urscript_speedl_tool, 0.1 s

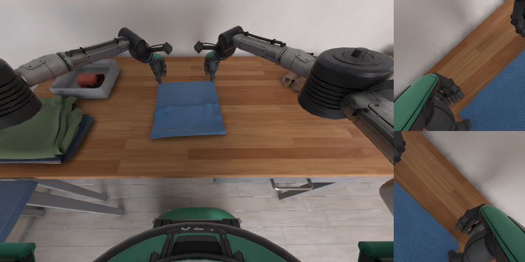R 60 420 584, -3 100 -6, -27 5 96, 40, tips 14 19 124, 21 74 125, 4 74 125, -13 75 122, -28 76 109. L -161 416 565, 4 100 -4, -13 -3 -99, 40, tips 14 -20 124, 21 -74 125, 4 -74 125, -13 -75 122, -28 -77 109. Base. Head 0 49. Camera 1268, 0 84 55, 100 0 0

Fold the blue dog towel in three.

speedl(in_tool([0.004, 0.010, 0.056, -0.06, -0.09, -0.02]), a=5) # right
rq_move(149) # right
set_thumb([0.000, 0.000, 0.000]) # right
set_index([0.000, 0.000, 0.000]) # right
set_middle([0.000, 0.000, 0.000]) # right
set_ring([0.000, 0.000, 0.000]) # right
set_little([0.000, 0.000, 0.000]) # right
speedl(in_tool([0.012, -0.008, 0.057, 0.09, -0.01, 0.01]), a=5) # left
rq_move(150) # left
set_thumb([0.000, 0.000, 0.000]) # left
set_index([0.000, 0.000, 0.000]) # left
set_middle([0.000, 0.000, 0.000]) # left
set_ring([0.000, 0.000, 0.000]) # left
set_little([0.000, 0.000, 0.000]) # left
set_base([0.000, 0.000, 0.00])
set_head([0.00, 0.00])
